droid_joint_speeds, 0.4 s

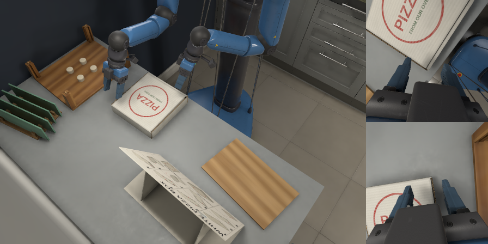R joints -9 16 97 -2 -89 6, 604 -144 126, 40 2 -92, 4 -100 0, 60. L joints -32 -10 128 -3 -97 -38, 383 38 128, 33 -15 -93, -89 -37 -26, 62. Torso joints 738. Base. Camera 1037 616 1109, -42 -37 -83, -65 76 -1

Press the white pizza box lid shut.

[0.48, -0.43, 0.68, 0.20, -0.10, -0.44, 0.37, 1.19, -0.21, 0.23, 0.87, 0.00, -0.14, 0.34, 0.000, 0.000, 0.000, 0.000]
